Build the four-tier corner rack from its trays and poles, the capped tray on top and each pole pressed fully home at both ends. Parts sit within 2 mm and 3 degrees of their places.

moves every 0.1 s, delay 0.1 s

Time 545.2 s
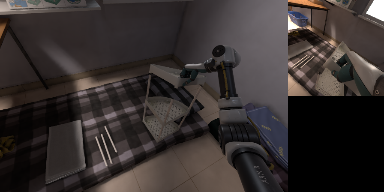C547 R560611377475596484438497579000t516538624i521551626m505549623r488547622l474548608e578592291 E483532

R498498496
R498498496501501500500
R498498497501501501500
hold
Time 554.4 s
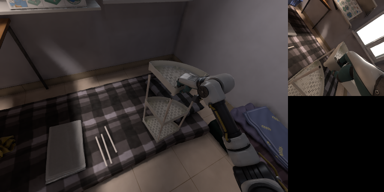C547 R557618371500594533434476571000t517538624i521551626m505549623r488547622l474548608e590608267 E483532

R500497499500500500500
R500494501497501501500
R501490504494501501500
R501486506492500502500
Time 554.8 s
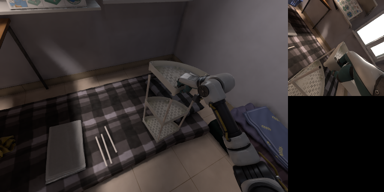C547 R557617371500595530435477572000t517538624i521551626m505549623r488547622l474548608e589607270 E483532

R502485506491500502500
R502485506491500502500
R502485506491500502500
R502485507491500502500
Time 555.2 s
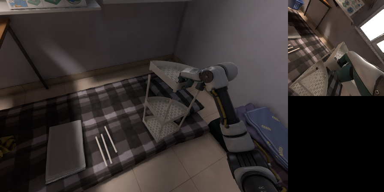C547 R558612374497599517435485575000t517538624i521551626m505549623r488547622l474548608e584602279 E483532

R502485507490500502500
R502486507490500503500
R502485506490500502500
R502487505492500502500
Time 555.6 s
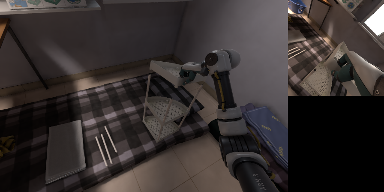C547 R559607376493600501435494576000t517538624i521551626m505549623r488547622l474548608e578596289 E483532

R501488504494501501500
R500492502496501501500
R499495500499500500500
hold
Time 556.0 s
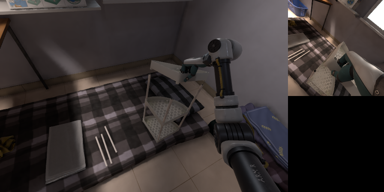C547 R560604378491599493436500577000t517538624i521551626m505549623r488547622l474548608e575592294 E483532

R500498498
R500499498
R500503498501500501500
R499507497
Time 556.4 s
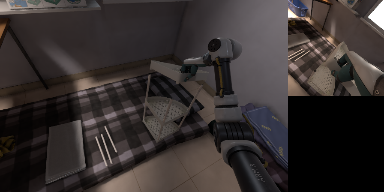C547 R560604378491599493436500577000t517538624i521551626m505549623r488547622l474548608e575592293 E483532

R499509497501499501500
R498508497501499501500
R499507497
R500506498
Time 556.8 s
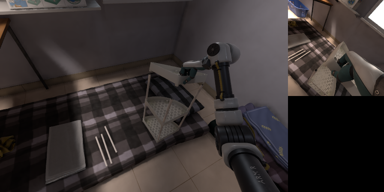C547 R559609377490599493435499576000t517538624i521551626m505549623r488547622l474548608e576594291 E483532

R500503499501500501500
R499503499
R499501498
R498500497500501500500
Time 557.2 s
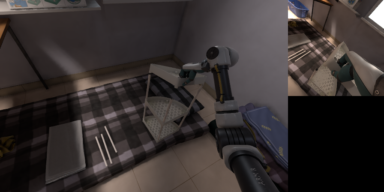C547 R559612377489599493435498576000t517538624i521551626m505549623r488546622l474548608e577595290 E483532

R497498497
R497498497501501500500
R498498497501501500500
R499498497
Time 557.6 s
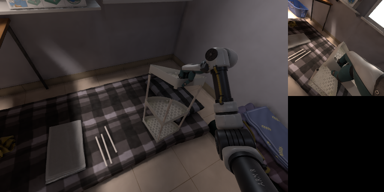C547 R559612376489599493436498577000t517538624i521551626m505549623r488546622l474548608e577596289 E483532

R499498498500501501500
R499499499
hold
hold
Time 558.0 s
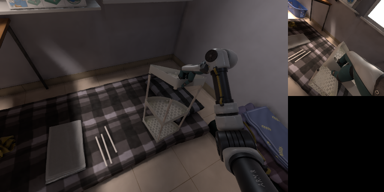C547 R559612376488599493437498578000t517538624i521551626m505549623r488546622l474548608e577596289 E483532

R499498499501500499500
R498499499
R498499498500499499500
R499498497
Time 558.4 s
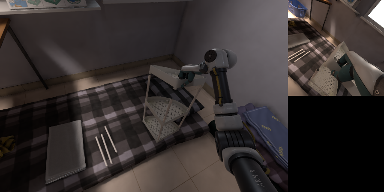C547 R558613376489599493437498577000t517538624i521551626m505549623r488546622l474548608e576597289 E483532

R500498497
R501498497501499500500
R501498497
R500498497501499499500
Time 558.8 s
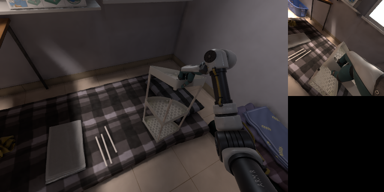C547 R559613375490599493435499576000t517538624i521551626m505549623r488546622l474548608e577597289 E483532

R499501496502499499500
R498504495505499498500
R498506494507500498500
R498507493507500498500
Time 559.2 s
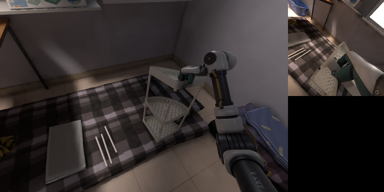C547 R558615374492600497435497576000t517538624i521551626m505549623r488546622l474548608e579600285 E483532

R499507494507500498500
R498507494508500498500
R498507495508500498500
R498508495508500499500
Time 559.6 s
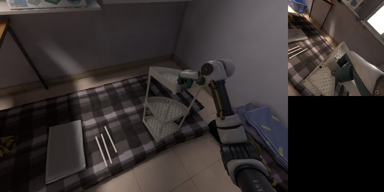C547 R558619373495600507435491575000t517538624i521551626m505549623r488546622l474548608e583604279 E483532

R499508496508500499500
R499508497508500498500
R499504498
hold
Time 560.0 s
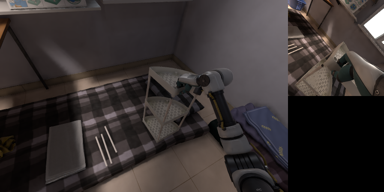C547 R558623372498598517434485574000t517538624i521551626m505549623r488546622l474548608e585607273 E483532

R499497499501500500500
hold
hold
R498499498501500501500
R497500497501501501500
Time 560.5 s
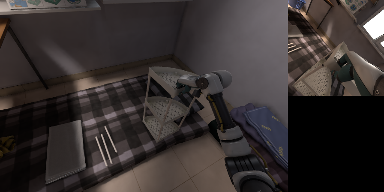C547 R558623372497598518434485574000t517538624i521551626m505549623r488546622l474548608e585607273 E483532

R497501497
R498500498501500500500
hold
R499498499501500500500
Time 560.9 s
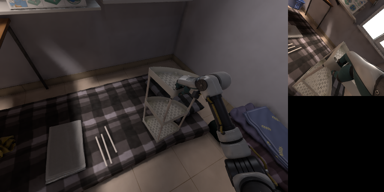C547 R557624372497598519435484574000t517538624i521551626m505549623r488546622l474548608e585608272 E483532

hold
hold
R499498498
R498499497501500501500
R498500497502500501500
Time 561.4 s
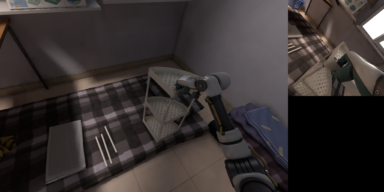C547 R556624371497598519435483574000t517538624i521551626m505549623r488546622l474548608e586608271 E483532

R499500498
R500500498502500500500
R500501498502500500500
R499501499502500500500
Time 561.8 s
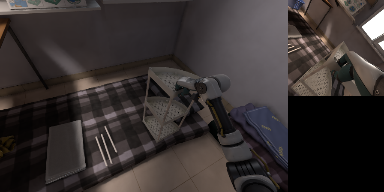C547 R556625371496598521435481574000t517538624i521551626m505549623r488546622l474548608e587609270 E483532

R499500499502500499500
R499500498503500499500
R499500498
R499499498502500500500
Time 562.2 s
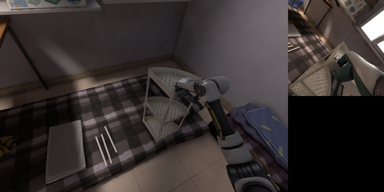C547 R556626371497597524435480573000t517538624i521551626m505549623r488546622l474548608e587610268 E483532

R499498499
hold
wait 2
R503499498503499499500
R506500498505498498500
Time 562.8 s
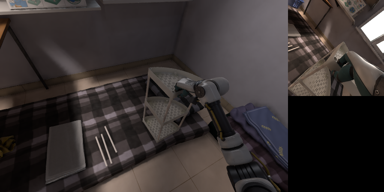C547 R556626371497597525435480573000t517538624i521551626m505549623r488546622l474548608e587610267 E483532

R505502498
R502502498
R500502499
R499502499
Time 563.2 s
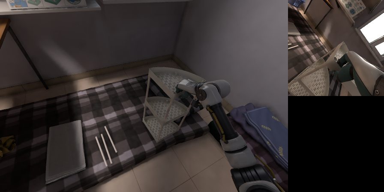C547 R558628371499596528433478571000t517538624i521551626m505549623r488546622l474548608e589610266 E483532

R499502499
R500501499501500500500
R500500499
R499500499
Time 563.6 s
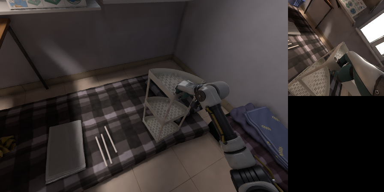C547 R558630371499596528433478571000t517538624i521551626m505549623r488546622l474548608e589610265 E483532

hold
hold
hold
R500498499t501517494i499489496m500498499r500498499
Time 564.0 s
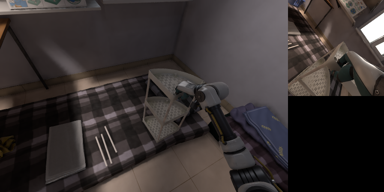C547 R558630371499596528433478571000t517538624i521551626m505549623r488546622l474548608e588611265 E483532

Rt499500500i500499500m500499500r500499500
Rt500498500i500502500m500502500r500502500l500502500
Rt500497499i500507501m500504500r500504500l500505500
Rt499492499i500515500m500512500r500515500l499514501
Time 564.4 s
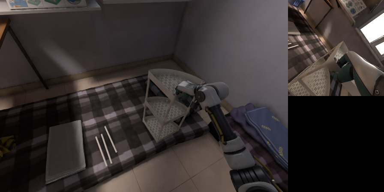C547 R558630371499596528433478571003t517534624i522552626m505551623r488548622l475550608e588611265 E483532

Rt498480499i501526497m500518501r500526500l498521501
Rt498485500i499519497
Rt499493501i499510499m500512502r500511499l500514500
Ri499501501r500504500l500508500
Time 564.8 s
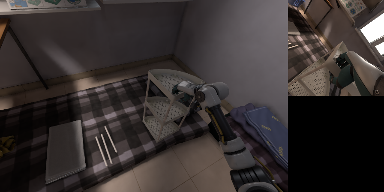C547 R558630371499596529433478571039t515518624i521576625m504570625r488573622l473572609e589611265 E483532

Rm500504501r500502500
hold
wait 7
R499492499
R499483498
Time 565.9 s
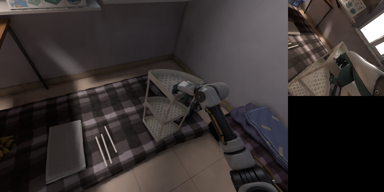C547 R558630371499596529433478571040t515519625i521575625m504574626r488575622l473577609e589610265 E483532

R499472498
R500463498
R500462498
R500468497
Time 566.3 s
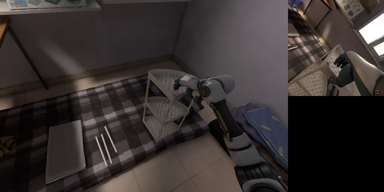C547 R558617370499596529433478571040t515519625i521575625m504574626r488575622l473577609e592606268 E483532

R499479498
R499489499
hold
hold
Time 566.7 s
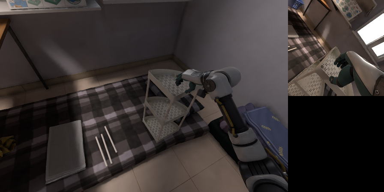C547 R558612370499596529433478571040t515519625i521575625m504574626r488575622l473577609e593603270 E483532

hold
R497492504502503500500t500507500i500495500m500495500r500495500l500496500
R494485511504506500500
R489476520505510501500t500506500i500495500m500494500r500495500l500496500
R487470528506511502500t500505500i500495500m500494500r500495500l500496500
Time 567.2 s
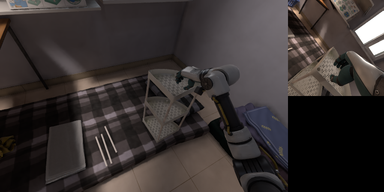C547 R556607375500594533439474575028t515525625i521570625m504568626r488570622l473573609e586606274 E483532

R487469537504509504500t500505500i500495500m500494500r500495500l500496500
R488476541500504505500t500505500i500495500m500494500r500495500l500495500
R495498537494499506500t500505500i500495500m500494500r500495500l500495500
R503520527489495507500t500505500i500495500m500494500r500495500l500495500
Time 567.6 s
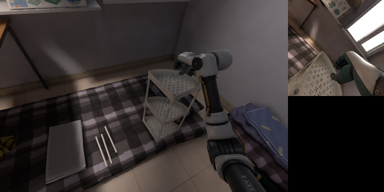C547 R552599391496595532446471579015t515532625i521563625m504561626r488564622l472567609e570601289 E483532

R509534512489497506500t500505500i500495500m500494500r500495500l500494500
R511535500492501504500t500505500i500495500m500494500r500495500l500494500
R508532495494503502500t500505500i500494500m500494500r500494500l500494500
R505524495497503501500t500506500i500494500r500494500l500494500
